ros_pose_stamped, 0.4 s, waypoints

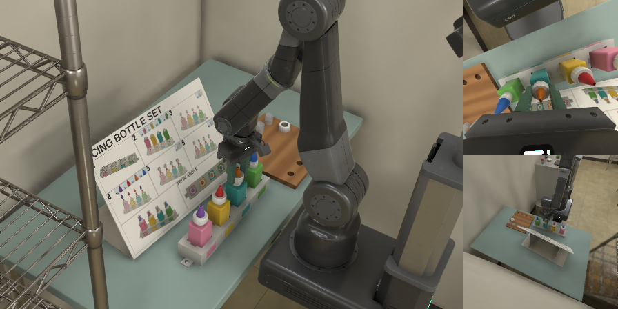R 337 -56 129, 0 0 -100, 27 96 0, 34. Base. Camera -210 1024 1242, 35 -67 -65, -86 -51 6
pose: {position: {x: 0.3371, y: -0.0562, z: 0.1287}, orientation: {x: -0.139, y: -0.990, z: 0.000, w: 0.002}}
gripper: {position: 0.0340}
base: {forward: 0.0000, left: 0.0000, turn_left: 0.000}

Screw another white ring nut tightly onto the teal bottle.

pose: {position: {x: 0.3374, y: -0.0560, z: 0.1274}, orientation: {x: -0.533, y: -0.846, z: 0.000, w: 0.002}}
gripper: {position: 0.0003}
base: {forward: 0.0002, left: 0.0001, turn_left: 0.000}
